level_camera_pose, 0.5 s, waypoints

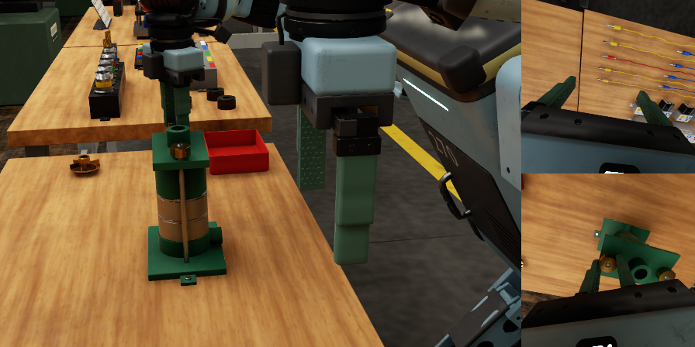R -138 307 1012, 0 100 0, 60 0 -80, 28. L 46 189 419, 0 100 0, 13 0 -99, 110. Base. Camera 516, 0 37 93, 100 1 0
R465577503500600500560500420028 L512547355500600500513500401110 B500500500

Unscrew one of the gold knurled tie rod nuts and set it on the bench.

R465576503501600499465499406043
